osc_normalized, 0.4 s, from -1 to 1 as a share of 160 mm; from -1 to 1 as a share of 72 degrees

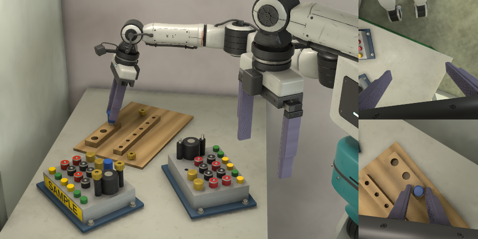R 483 -697 64, 26 -4 -96, -15 -99 0, 34. L 437 57 343, 0 0 -100, 0 100 0, 128. Base. Camera 946 826 894, -36 -80 -47, -91 40 1

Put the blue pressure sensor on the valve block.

[0.000, 0.000, 0.000, 0.000, 0.000, 0.000, 0.80, 0.000, 0.000, 0.000, 0.000, 0.000, 0.000, -1.00, 0.000, 0.000, 0.000]
